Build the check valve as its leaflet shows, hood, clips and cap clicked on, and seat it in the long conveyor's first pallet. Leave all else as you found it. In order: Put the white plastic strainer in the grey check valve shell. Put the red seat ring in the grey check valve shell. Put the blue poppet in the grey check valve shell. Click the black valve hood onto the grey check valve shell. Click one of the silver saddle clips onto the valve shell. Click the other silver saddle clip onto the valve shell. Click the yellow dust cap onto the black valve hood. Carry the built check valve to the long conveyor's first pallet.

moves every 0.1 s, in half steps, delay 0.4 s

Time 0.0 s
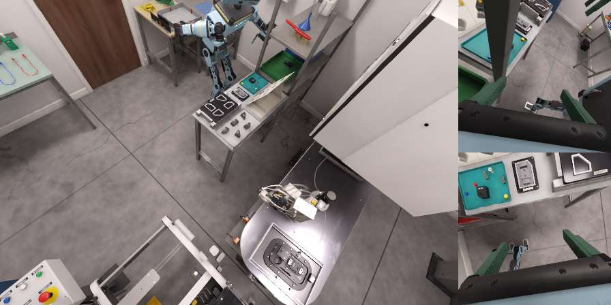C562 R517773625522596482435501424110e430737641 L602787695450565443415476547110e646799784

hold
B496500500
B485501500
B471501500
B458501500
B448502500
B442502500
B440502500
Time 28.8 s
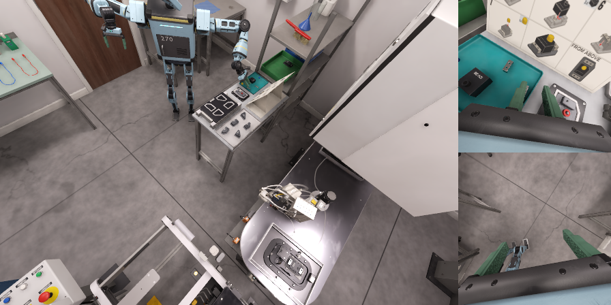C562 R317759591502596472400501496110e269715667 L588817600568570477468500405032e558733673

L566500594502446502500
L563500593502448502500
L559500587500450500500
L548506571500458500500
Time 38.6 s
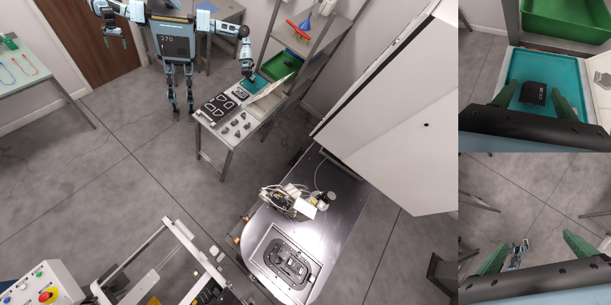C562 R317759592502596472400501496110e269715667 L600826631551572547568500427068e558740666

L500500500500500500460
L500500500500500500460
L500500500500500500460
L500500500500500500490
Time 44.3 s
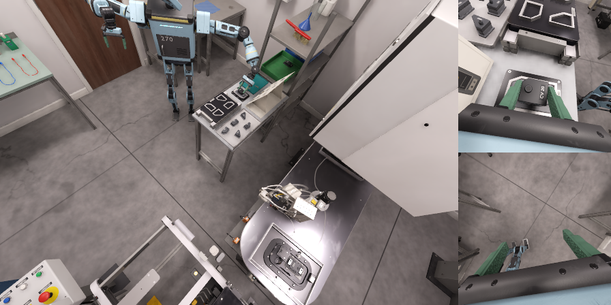C562 R317759592502596472400501496110e269715667 L567823581453572449426500568051e558742664

L500528500
L500524500
L500514500
L500504500
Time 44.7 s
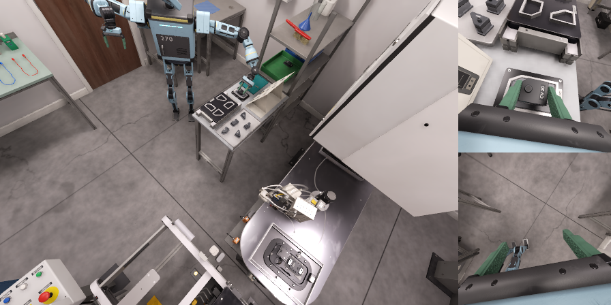C562 R317759592502596472400501496110e269715667 L567824581452571448427500568051e558744663

L500496500
L500490500
hold
hold
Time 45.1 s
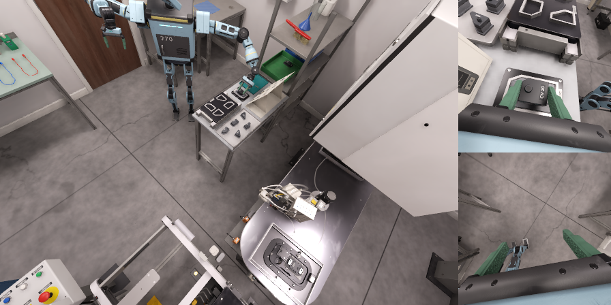C562 R317759592502596472400501496110e269715667 L567824581452571449426500568051e558744663

L500498500
hold
hold
hold
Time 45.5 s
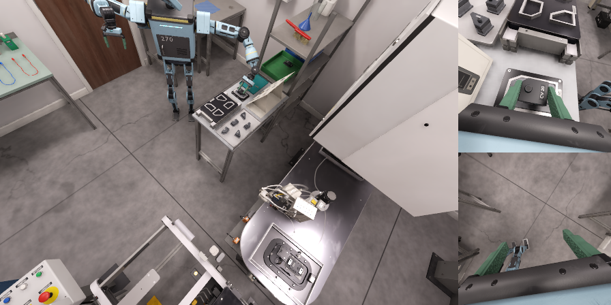C562 R317759592502596472400501496110e269715667 L567823581453572449427500568051e558743664

hold
L500504500
L500508500500500500510
L498506500500500500508
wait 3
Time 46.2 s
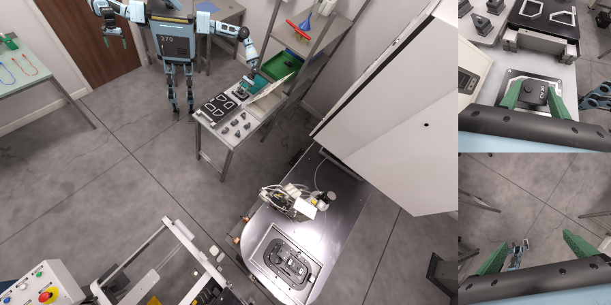C562 R317759592502596472400501496110e269715667 L567823581453572449427500568051e558743664

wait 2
L502476502
L510452505502498498491
L535450524508496494500
L563466542515492489500
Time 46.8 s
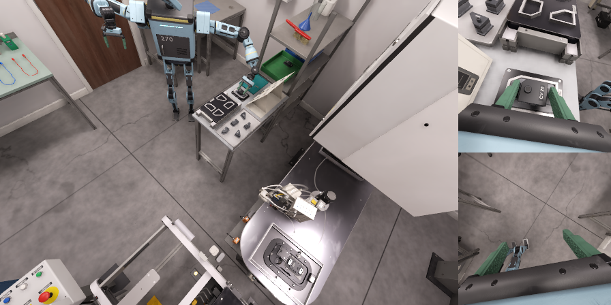C562 R317759592502596472400501496110e269715667 L567824581453572449427500568059e558743664

L583484555519490485500
L588498559521490485500
L590504563523488485500
L590504563521488483500
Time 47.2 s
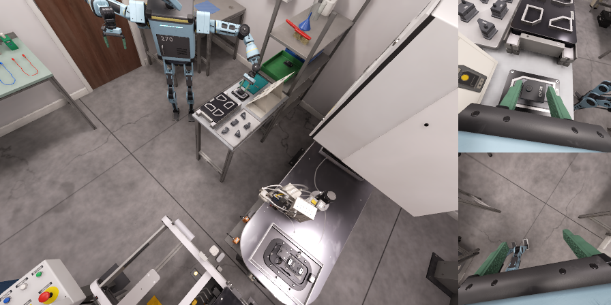C562 R317759592502596472400501496110e269715667 L570817583455574450426500567050e558738667

L588504559521488483500
L581506555519490485500
L561520543515492489500
L540534528510494493500
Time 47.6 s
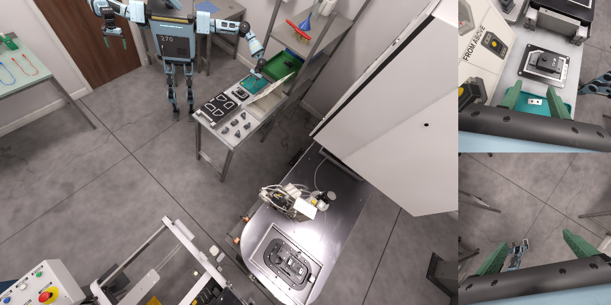C562 R317759592502596472400501496110e269715667 L589815595468585459420499560050e558734668

L519534513506498496500
L506524504
L500512500
hold
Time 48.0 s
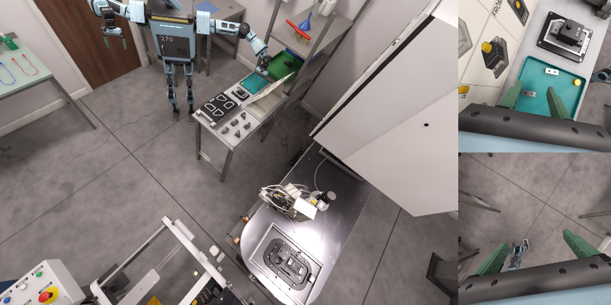C562 R317759592502596472400501496110e269715667 L605816607480593469416500554050e558737666

hold
hold
hold
hold
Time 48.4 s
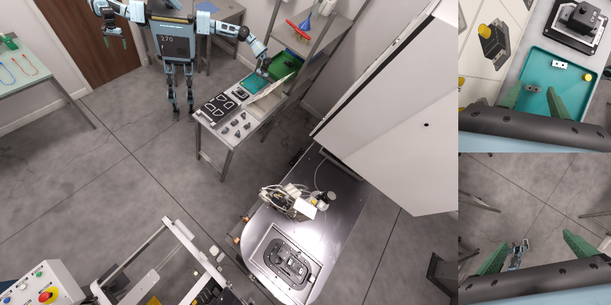C562 R317759592502596472400501496110e269715667 L608822609482594471416500554050e558741665

hold
L500518500
L500536500
L500542498
L500536498
L500526500
L500518500500502500500
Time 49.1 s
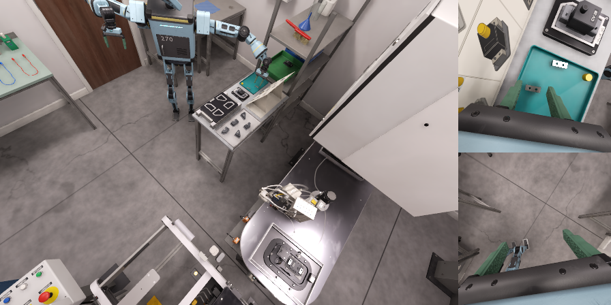C562 R317759592502596472400501496110e269715667 L608823609482594471415500553050e558742664

hold
hold
hold
L500500502500500500460
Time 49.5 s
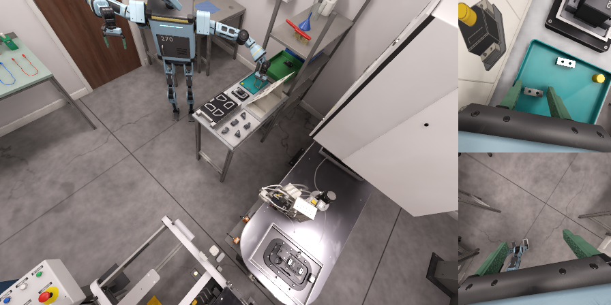C562 R317759591502596472400501496110e269715667 L607831609482594471416500554050e558748662

L500500502500500500460
L500500500500500500460
L500500500500500500490
L500500500500500500490
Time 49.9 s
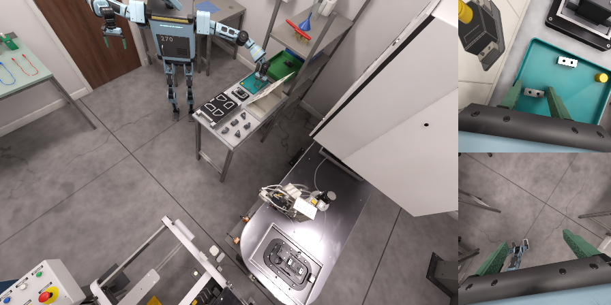C562 R317759592502596472400501496110e269715667 L608832609481594471416500554050e557749661

L500500500500500500490
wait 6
L500476500
L500448498500498500500
L496424494500492500500
L485418485500484500500
